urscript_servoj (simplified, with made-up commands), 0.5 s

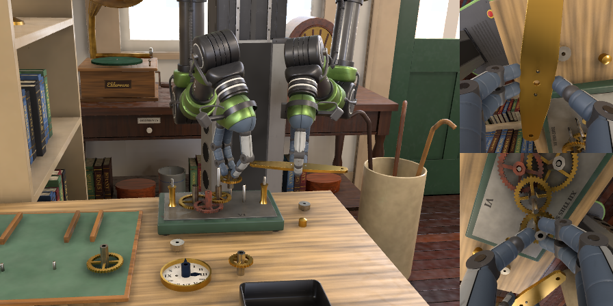R joints 7 -9 135 15 -93 159, 411 -234 98, -6 -2 -100, -94 -34 6, 2, tips 0 -9 146, 12 11 147, -12 10 147. L joints -46 5 119 -12 -87 -165, 398 -79 88, -2 2 -100, 88 -47 -3, 32, tips 0 25 146, 12 -24 146, -12 -24 146. Torso joints 642. Base. Camera 1266 -559 441, -89 33 -32, 34 94 2
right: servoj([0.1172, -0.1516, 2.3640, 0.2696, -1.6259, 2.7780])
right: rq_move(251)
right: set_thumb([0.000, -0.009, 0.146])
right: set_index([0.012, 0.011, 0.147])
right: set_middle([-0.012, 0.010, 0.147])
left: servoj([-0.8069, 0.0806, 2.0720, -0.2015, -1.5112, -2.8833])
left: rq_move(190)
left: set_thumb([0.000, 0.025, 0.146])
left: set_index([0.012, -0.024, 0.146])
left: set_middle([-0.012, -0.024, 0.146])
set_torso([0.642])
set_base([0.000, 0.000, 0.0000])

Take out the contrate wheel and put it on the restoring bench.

right: servoj([0.1173, -0.1194, 2.3972, 0.2714, -1.6911, 2.7958])
right: rq_move(255)
right: set_thumb([0.000, -0.005, 0.144])
right: set_index([0.012, 0.007, 0.145])
right: set_middle([-0.012, 0.005, 0.145])
left: servoj([-0.8072, 0.0814, 2.0739, -0.2018, -1.5137, -2.8837])
left: rq_move(220)
left: set_thumb([0.000, 0.008, 0.140])
left: set_index([0.012, -0.009, 0.141])
left: set_middle([-0.012, -0.009, 0.141])
set_base([0.000, 0.000, 0.0004])
